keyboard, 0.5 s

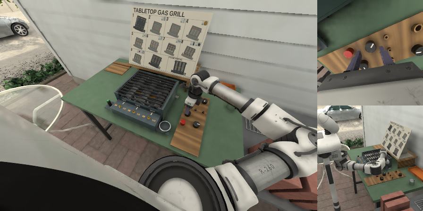R 187 511 399, 0 100 0, 57 0 82, 53. Base. Head 24 50. Camera 1425, 0 77 64, 100 0 0

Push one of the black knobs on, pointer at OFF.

> d1 f32 w1 i1 q1
